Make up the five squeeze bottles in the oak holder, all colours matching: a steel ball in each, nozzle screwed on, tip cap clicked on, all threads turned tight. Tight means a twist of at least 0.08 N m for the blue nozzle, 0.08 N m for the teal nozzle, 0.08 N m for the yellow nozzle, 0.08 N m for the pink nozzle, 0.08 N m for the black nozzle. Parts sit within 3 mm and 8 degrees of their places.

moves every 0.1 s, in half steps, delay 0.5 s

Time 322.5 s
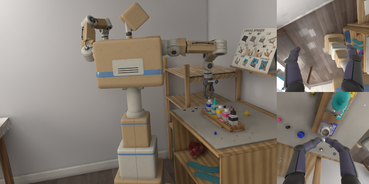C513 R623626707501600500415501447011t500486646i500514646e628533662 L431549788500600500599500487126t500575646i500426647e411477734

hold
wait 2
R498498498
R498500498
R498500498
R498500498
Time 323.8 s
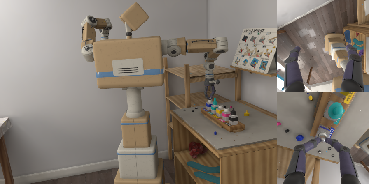C513 R623627704500600500415500447011t500486646i500514646e628529658 L431549788500600500599500487126t500575646i500426647e411477734

R500494500500498500500t500496500i500504500
R504488509500488500500t500496500i500505500
R514484523500476500500t500499500i500501500
R527496543500452500500t500488500i500512500
R536512557500430500500t500488500i500512500
R536526557500416498500
R535532553500412498500i500506500
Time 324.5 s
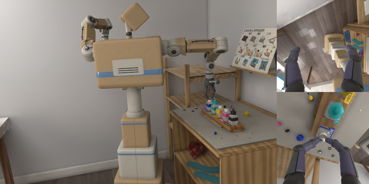C513 R624627704500600500416500446015t500484646i500516647e628529658 L431549788500600500599500487126t500575646i500426647e411477734

R534536547500412498500
R534540547502412498500
R532544547502418498500
R532546547500424498500
R526538537501444496500
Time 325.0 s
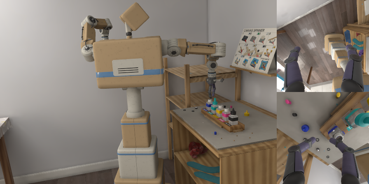C513 R631628716499600500451499413041t500470646i500528647e627538667 L431549788500600500599500487126t500575646i500426647e411477734

R516526521501470496500
R508514510503486496500
hold
hold
hold
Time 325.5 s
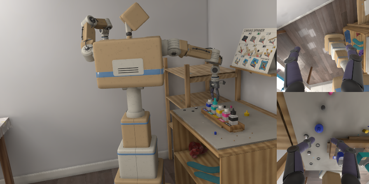C513 R640640729498600499524500403044t500469646i500530647e621549685 L431549788500600500599500487126t500575646i500426647e411477734

hold
R494510497
R495524495
R495530495
R497532495
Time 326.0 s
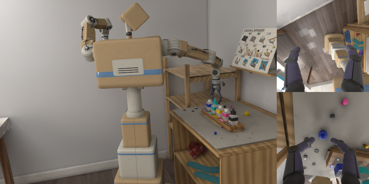C513 R643644732500600500538500408044t500469646i500530647e618550691 L431549788500600500599500487126t500575646i500426647e411477734

R496530497500500500500
R496522497t500505500i500495500
R496510497
R494502497t500505500i500495500
Rt500505500i500495500
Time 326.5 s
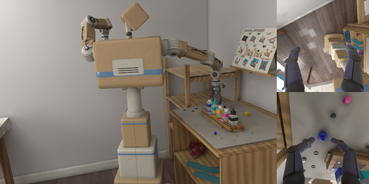C513 R643649732500600500538500407044t500469646i500530647e616553693 L431549788500600500599500487126t500575646i500426647e411477734

Rt500505500i500495500
Rt500505500i500495500
R495492495t500502499i500496499
R493478495t500507497i500488496
R492458490500498500500t500512495i500480492
